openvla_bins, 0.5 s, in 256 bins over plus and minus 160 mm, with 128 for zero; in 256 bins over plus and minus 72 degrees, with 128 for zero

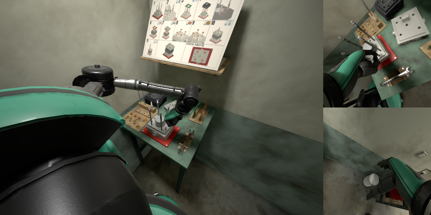R 566 190 -25, 4 75 67, 70 -49 51, 96, tips 15 -12 123, 21 106 124, 4 106 125, -13 107 122, -28 104 102. L 82 94 548, 26 82 51, 77 14 -62, 0, tips 32 -78 95, 28 -110 122, 5 -40 64, -10 -38 59, -22 -37 55. Base. Head 45 39. Camera 552, -4 -75 -67

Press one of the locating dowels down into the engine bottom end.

128 128 128 128 128 128 255 128 128 128 128 128 128 128 128 128 128 128 128 128 128 128 130 135 133 128 128 128 0 128 128 128 128 128 128 128 128 128 128 128 128 128 128 128 128 128 128 128 128
